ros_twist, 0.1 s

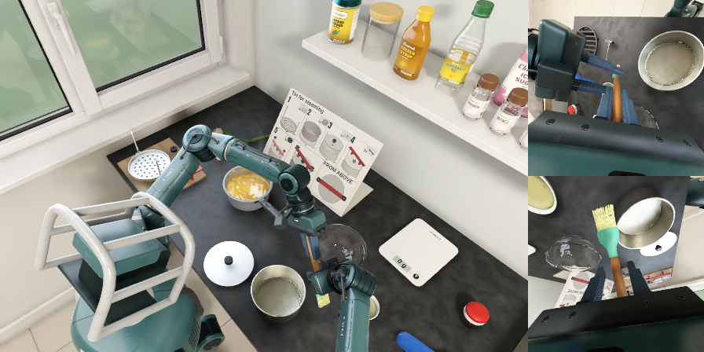R 474 -33 198, -1 58 -82, -100 -1 0, 40. L 472 5 238, 5 -56 -83, -25 79 -55, 13. Base. Camera 155 -399 1091, 27 61 -75, 92 -39 1

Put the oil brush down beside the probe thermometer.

right_twist: {linear: {x: 0.000, y: 0.000, z: 0.000}, angular: {x: 0.00, y: 0.00, z: 0.00}}
right_gripper: {position: 0.000}
left_twist: {linear: {x: 0.000, y: 0.000, z: 0.000}, angular: {x: 0.00, y: 0.00, z: 0.00}}
left_gripper: {position: 0.000}
cmd_vel: {linear: {x: 0.000, y: 0.000}, angular: {z: 0.00}}
